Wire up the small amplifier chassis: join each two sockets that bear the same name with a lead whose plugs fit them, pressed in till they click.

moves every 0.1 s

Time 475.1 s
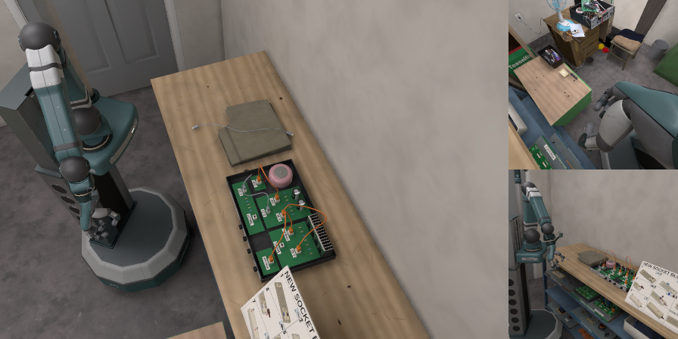C556 R389789389564576495435551444017t517524606i517569608m507543574e351682477

R546499539511491501500
R544500542512490502500
R539500545512490503500
R535499548511490504500
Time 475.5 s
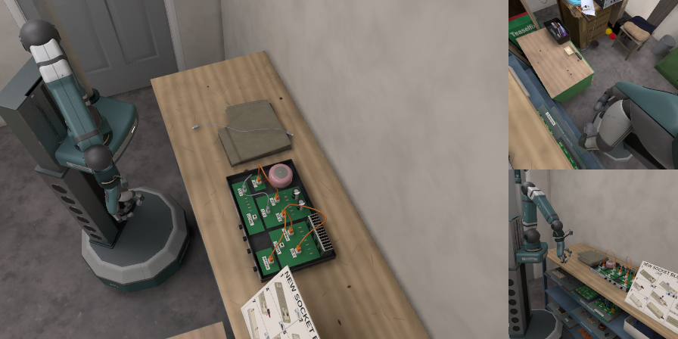C556 R405789407561578516440558445017t517524606i517569608m507543574e351682480

R530499552511491505500
R525500554511491506500
R522500555510490507500
R520499556509489508500
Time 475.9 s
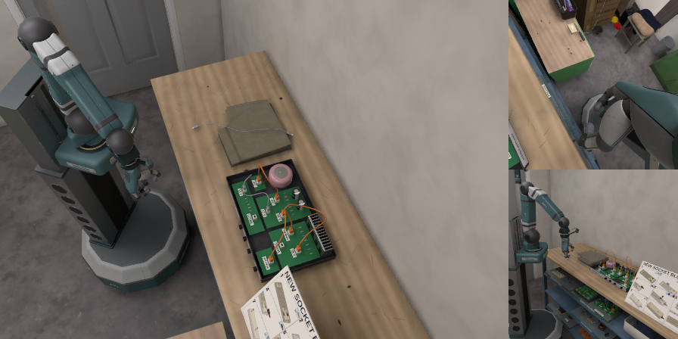C556 R414789431550579535442561445017t517524606i517569608m507543574e349682482

R515499557509489510500
R510499556508489511500
R502500555507489512500
R495500554506489513500
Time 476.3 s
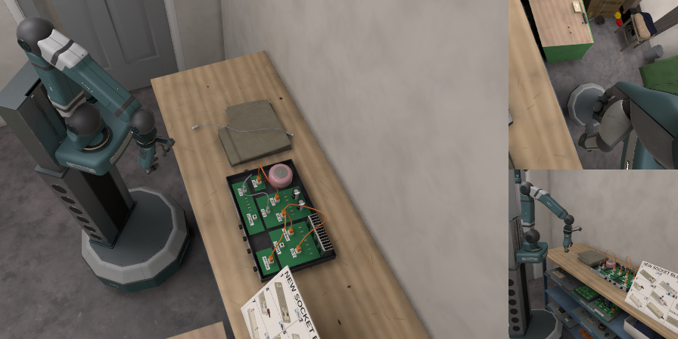C556 R416789456530581550441557443017t517524606i517569608m507543574e348682482

R490501553505488514500
R489503551503486515500
R494509550502484515500
R500516548500483514500
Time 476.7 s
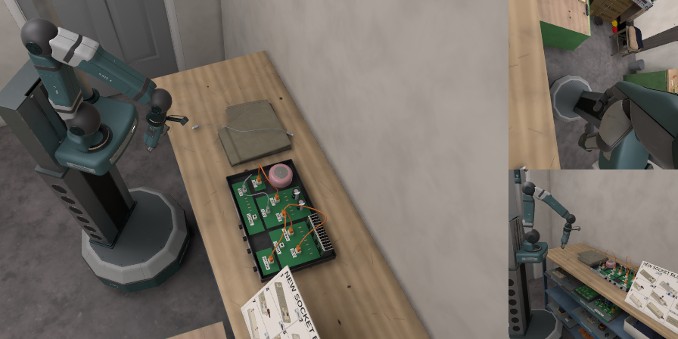C556 R412792480501583555443546432017t517524606i517569608m507543574e351682480

R506524546499484513500
R512530543498485512500
R516534541497487511500
R518536540496488509500
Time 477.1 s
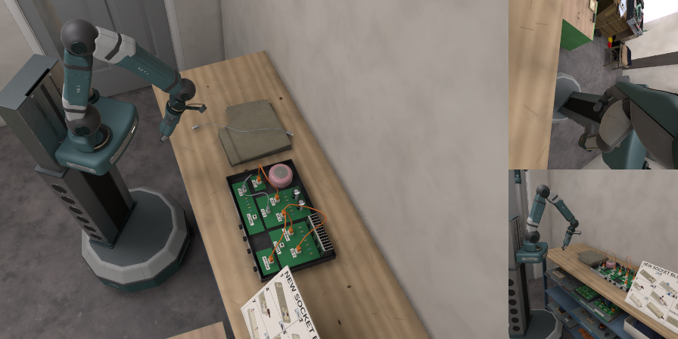C556 R416805500475584548451532419017t517524606i517569608m507543574e375686485

R518537540495490508500
R518538540494491508500
R519538540494492508500
R519538541493493507500
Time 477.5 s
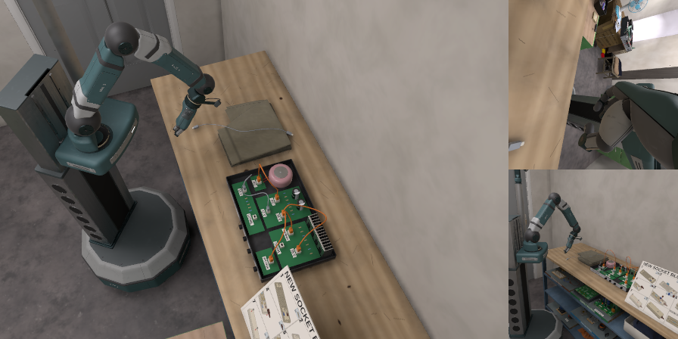C556 R423820517459584536459518411017t517524606i517569608m507543574e398699500

R518538541493494507500
R517538540492495506500
R516534536493496505500
R513529531494497504500
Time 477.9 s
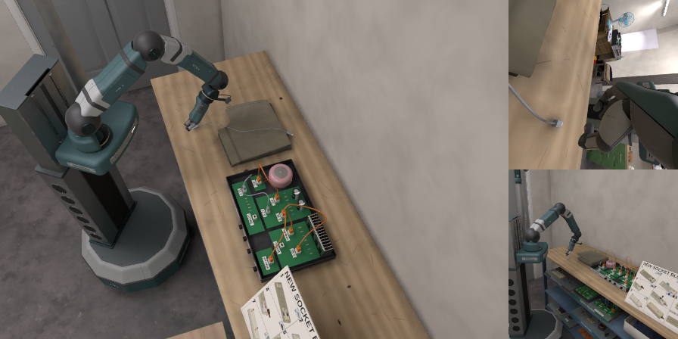C556 R429835534449583523465504406017t517524606i517569608m507543574e411720517

R509521521496498503500
R506513512498499501500
R503506505499500500500
hold
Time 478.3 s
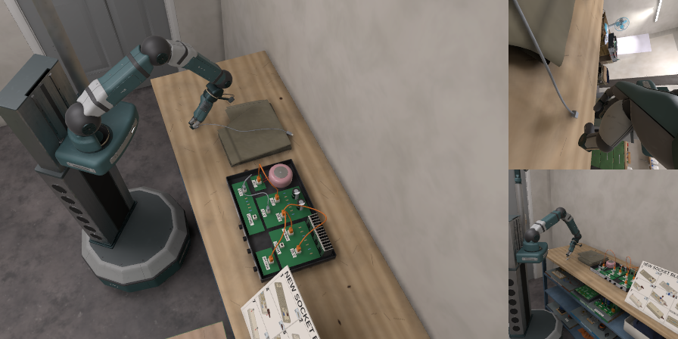C556 R431840538447583519466500406017t517524606i517569608m507543574e414730523

R501500499
hold
hold
hold
R501499500
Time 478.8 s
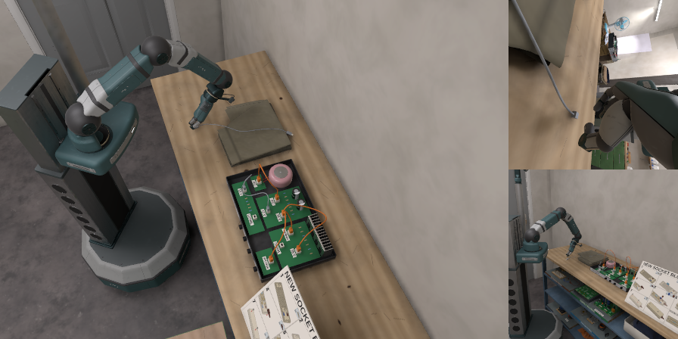C556 R431840538447583519466500406017t517524606i517569608m507543574e414730523

hold
hold
hold
R500504500500500501500
R500510500500499501500
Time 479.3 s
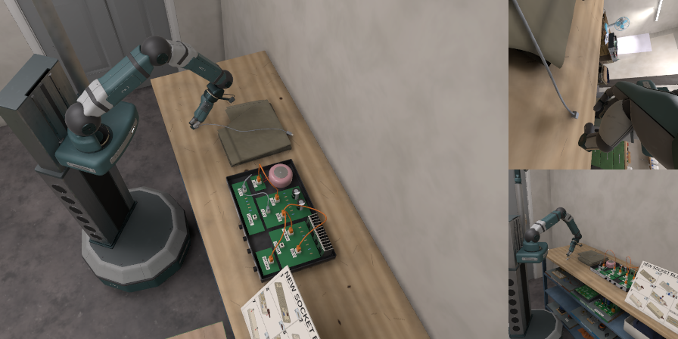C556 R431840538447582519466500406017t517524606i517569608m507543574e415730523

R500517500501499502500
R500521501501498502500
R499518502501498501500
R499511504502498500500
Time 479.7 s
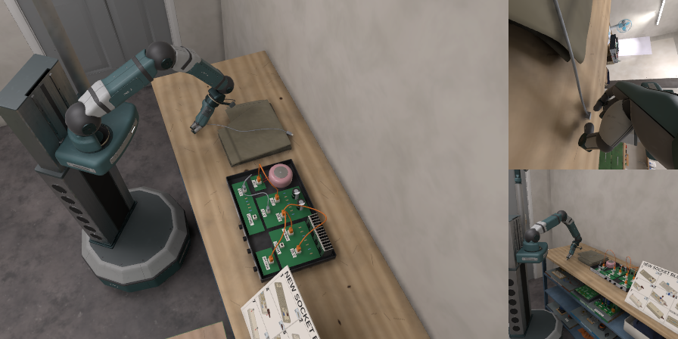C556 R431848539444581519469500405017t517524606i517569608m507543574e417737524

R500505508503497499500
R500502512503496499500
R499500514503495499500
R499500513504495499500
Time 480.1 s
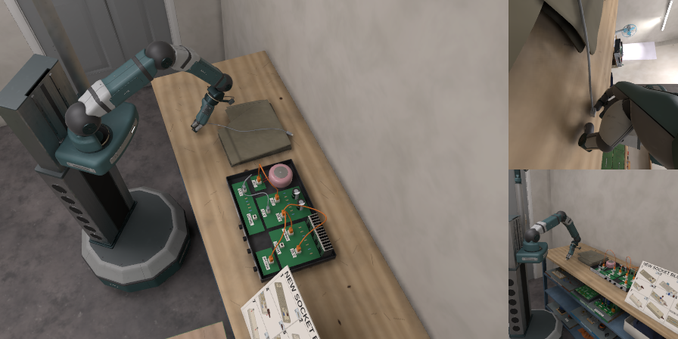C556 R431849543444581519474504403017t517524606i517569608m507543574e415738527

R500500511503496499500
R500500509503496500500
R500500505
hold
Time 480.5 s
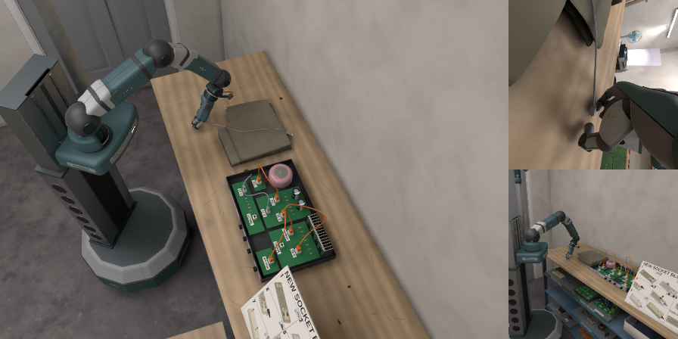C556 R431849547443580519480508402017t517524606i517569608m507543574e414738529

hold
hold
hold
R504500499493505501500t500505500i500495500
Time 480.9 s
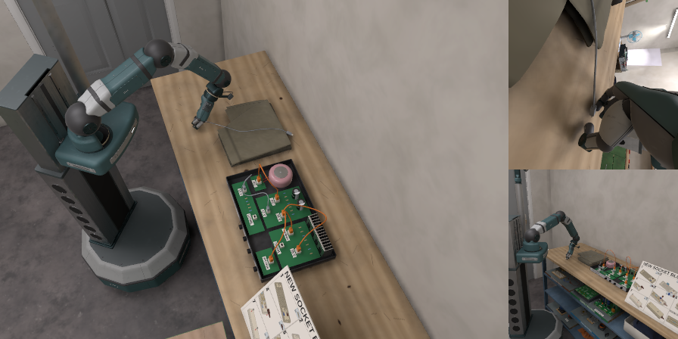C556 R431849547443580518479507403017t517524606i517569608m507543574e414738529

R507500497487509502500
R506501498490506502500i500495500
R502500499i500495500
Rt500501500i500495500
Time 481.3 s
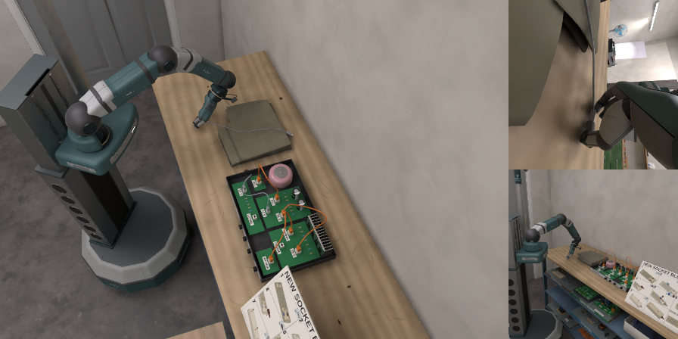C556 R433849546443581513471496404009t517529606i518563608m507543574e416745529

R500500500500500500500t500497500i501495500
R500500500i501495500
Ri501495500
Ri500495500
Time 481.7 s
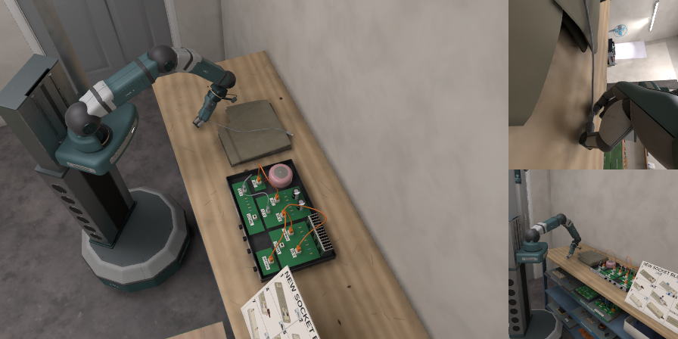C556 R433849546443581513471495404009t517527606i519557608m507543574e416745529

Ri500495500
hold
Rt500506498i501496497m500500499
Rt500504500i500497499m499500500
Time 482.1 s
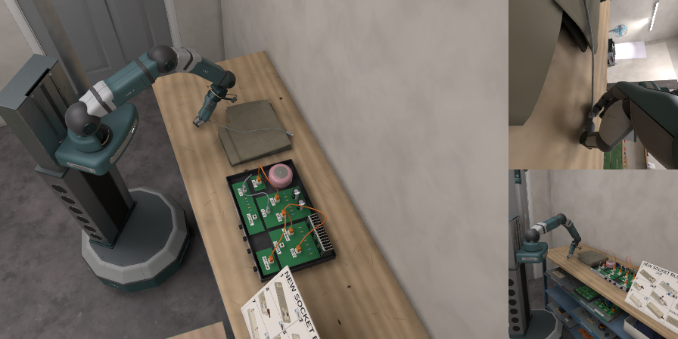C556 R433849546443581513471496404004t517529606i519553607m507543574e416745529

Rt500502500i500499500
R500497500t501506497i502491495m500500499
R500492500t502514493i504485489m500500497
R500485499t502519490i505481484
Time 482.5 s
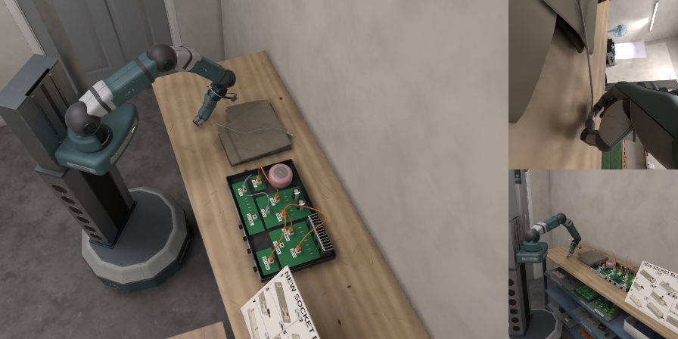C556 R433847546443581513471496404002t519531607i519554609m506543572e416743529

R500479499i505480484m500500497
R500478500t501519488i506477482m500500497
R500481500m500500497
R500488500m500500497
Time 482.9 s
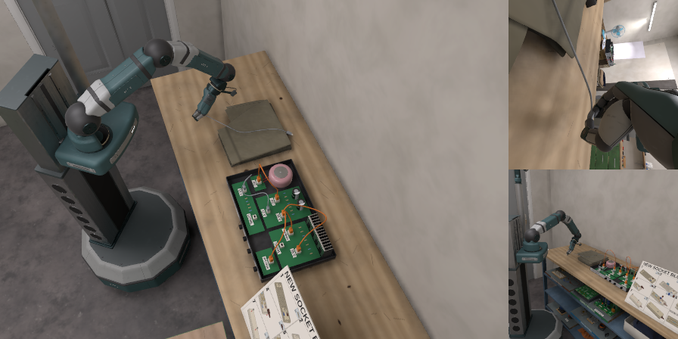C556 R433838546443581514471496404002t519532608i519554610m506543568e414737528

R500496500
Rm500500497
hold
Rt500519487m500500497
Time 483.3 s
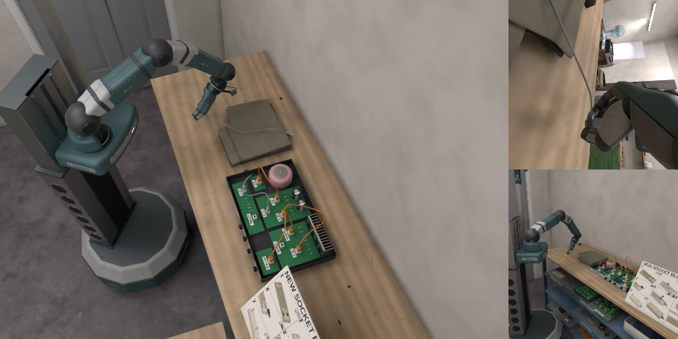C556 R433838546443581513471496404002t519532608i519554610m506543566e414736528

hold
hold
R500504500m500501499
R500510500
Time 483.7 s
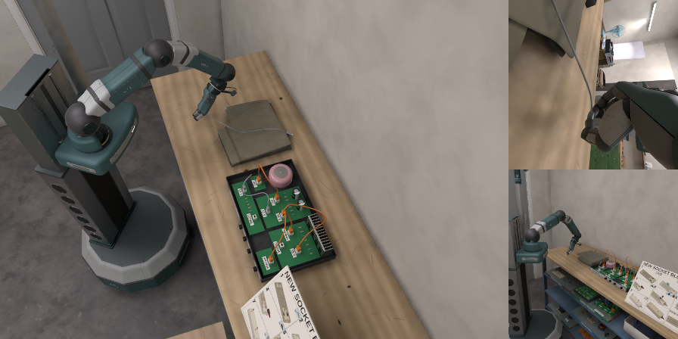C556 R433839546442581513471496404002t519532608i519554610m506544563e414737528

R500518500
R500523500
R499520499
R499514499
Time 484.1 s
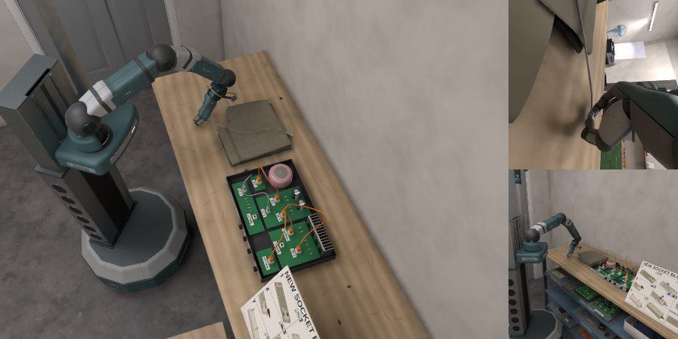C556 R433848546442581513471495404002t519532608i519554610m506544563e416743529

R500507500
hold
hold
hold
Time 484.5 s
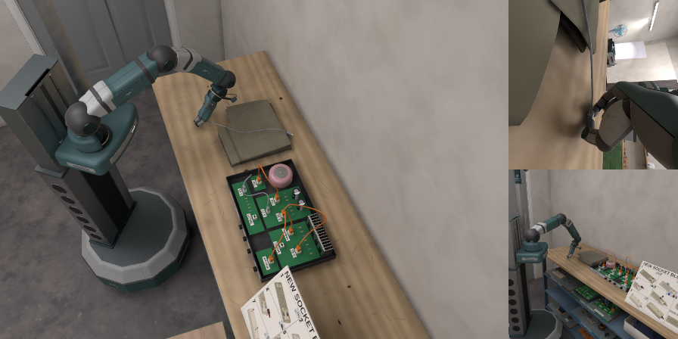C556 R433849546442581513471496404002t518533608i518554610m506544563e416744529

Rt500515492i504481486
Rt500505497i502493496
Rt500499500i500501500
Rt500496500i499503500
